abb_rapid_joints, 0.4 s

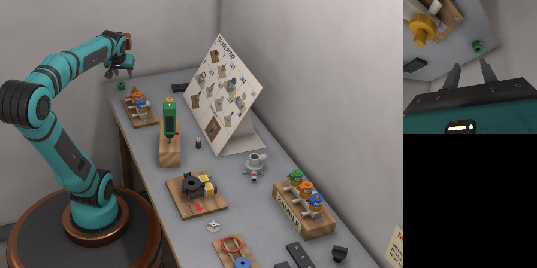R joints -26 -31 134 8 46 -15, 408 191 105, 42 32 -85, -60 80 0, 46. Camera -685 -1194 1112, 60 53 -60, 67 -74 2
MoveAbsJ [-25.6,-30.7,133.8,8.1,45.8,-15.2], vmax, fine, tool0;
g_MoveTo 45.6;

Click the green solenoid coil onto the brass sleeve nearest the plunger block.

MoveAbsJ [-25.9,-26.6,137.5,23.9,35.7,-37.8], vmax, fine, tool0;
